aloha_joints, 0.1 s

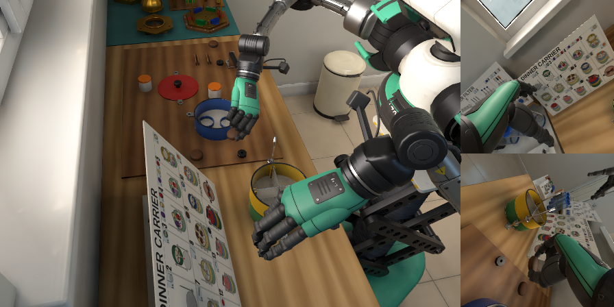R joints 108 57 -98 114 102 -43 -48, 510 -84 122, 41 4 -91, -4 100 3, 18, tips 15 24 124, 16 70 126, 6 45 64, -10 41 57, -22 42 52. L joints 95 70 -47 106 78 -97 30, 505 334 315, 0 0 -100, -100 0 0, 96, tips 15 12 123, 21 -106 124, 4 -106 125, -13 -107 122, -28 -104 102. Torso joints 203. Base. Camera 669 598 802, -14 -66 -74, -98 18 2
[1.660, 1.219, -0.814, 1.851, 1.360, -1.687, 0.527, 1.00, 0.015, 0.012, 0.123, 0.021, -0.106, 0.124, 0.004, -0.106, 0.125, -0.013, -0.107, 0.122, -0.028, -0.104, 0.102, 1.883, 1.004, -1.707, 1.991, 1.780, -0.753, -0.841, 0.19, 0.015, 0.024, 0.124, 0.016, 0.070, 0.126, 0.006, 0.045, 0.064, -0.010, 0.041, 0.057, -0.022, 0.042, 0.052, 0.203, 0.000, 0.000, 0.000]

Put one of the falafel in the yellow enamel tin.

[1.660, 1.220, -0.813, 1.851, 1.362, -1.688, 0.528, 1.00, 0.015, 0.012, 0.123, 0.021, -0.106, 0.124, 0.004, -0.106, 0.125, -0.013, -0.107, 0.122, -0.028, -0.104, 0.102, 1.956, 0.866, -1.741, 1.899, 1.734, -0.775, -0.562, 0.03, 0.016, 0.030, 0.122, 0.016, 0.064, 0.124, 0.006, 0.045, 0.064, -0.010, 0.041, 0.057, -0.021, 0.042, 0.052, 0.202, 0.000, 0.000, 0.000]
